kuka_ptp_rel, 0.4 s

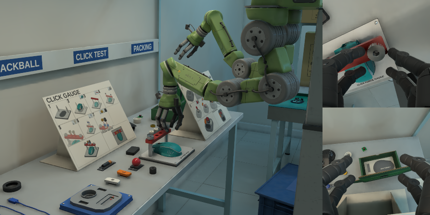R joints 22 0 77 67 58 -129 127, 603 -352 365, 67 -6 -74, -9 -100 0, 74, tips 18 -45 146, 18 45 147, -18 45 147, -18 -45 147. L joints -16 -24 87 43 50 -135 131, 469 83 101, 1 -1 -100, -43 -90 0, 35, tips 18 25 147, 18 -25 146, -18 -25 146, -18 25 147. Torso joints 711. Base. Camera -142 1380 562, 43 -86 -25, -89 -45 1

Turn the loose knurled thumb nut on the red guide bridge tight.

R: PTP_REL {A1 -0.01, A2 -0.37, A3 -0.34, A4 0.46, A5 -0.30, A6 0.42, A7 -0.32}
R: GRIP(74.6)
L: PTP_REL {A1 -1.35, A2 0.32, A3 0.38, A4 -1.42, A5 -0.94, A6 0.89, A7 26.51}
L: GRIP(35.0)
SET_torso({t1 3.1})
